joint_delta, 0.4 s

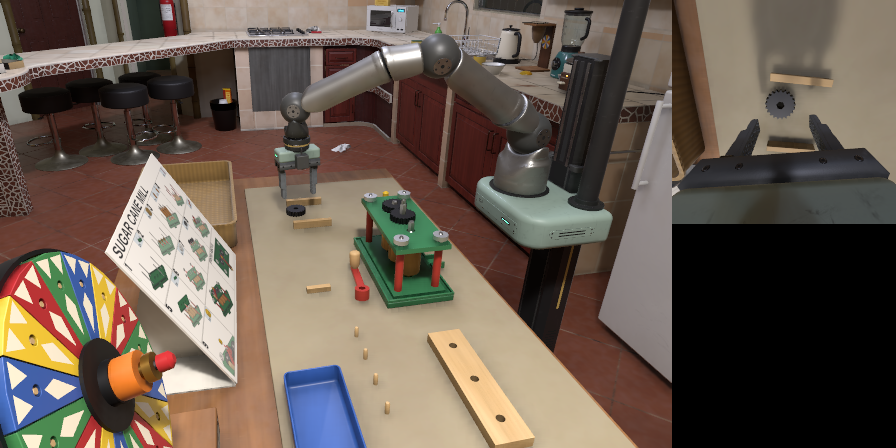R joints -12 51 -29 71 24 64 61, 678 -41 81, 0 0 -100, -98 -18 0, 71. Torso joints 506. Base. Camera 854 1173 592, -20 -87 -45, -98 22 1

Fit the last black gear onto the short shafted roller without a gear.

R514516503483503498493500 B500500500
